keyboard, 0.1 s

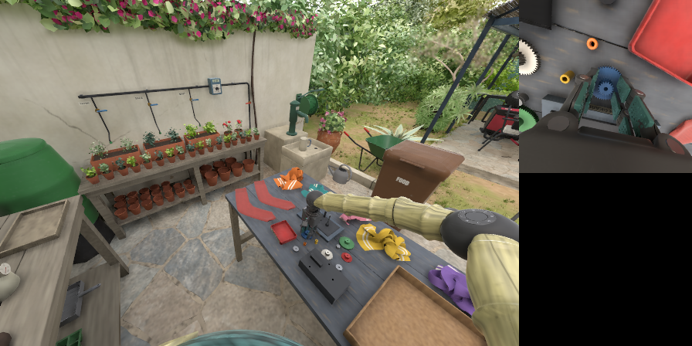R 259 781 594, 0 100 -1, -56 0 83, 34. Base. Camera 810, 0 56 83, 100 0 0

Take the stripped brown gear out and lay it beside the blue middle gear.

> r6
